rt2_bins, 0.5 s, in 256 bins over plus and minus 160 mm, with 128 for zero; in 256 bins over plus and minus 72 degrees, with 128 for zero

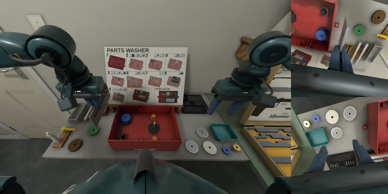R 340 -269 205, 1 -2 -100, 2 100 -2, 59. L 356 177 217, 17 0 -98, 1 100 0, 3. Base. Head 0 42. Camera 113 0 479, 74 0 -67, 0 -100 0

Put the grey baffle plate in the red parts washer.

0 128 128 128 128 128 128 119 120 49 106 128 128 128 255 128 128 128 128 128
